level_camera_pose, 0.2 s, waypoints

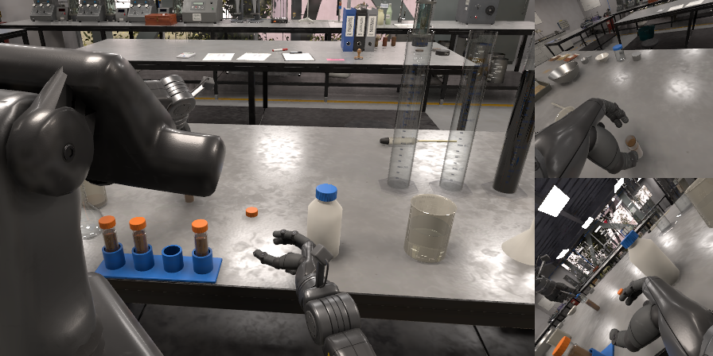R 4 491 692, -81 9 58, 59 0 81, 50, tips 15 14 124, 24 79 125, 6 79 125, -10 40 66, -21 39 60. L -215 415 1009, 24 94 23, 71 -1 -71, 50, tips 15 -14 124, 23 -79 125, 6 -79 125, -10 -40 66, -21 -39 60. Camera 568, 0 44 90, 100 0 0
R501623423419509558559500581050t500500500i500500500m500500500r500500500l500500500 L446604502524594523571499429050t500500500i500500500m500500500r500500500l500500500

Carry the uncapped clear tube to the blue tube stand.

Ri500499500 L446606503524594524571500429050i500501500l501500500
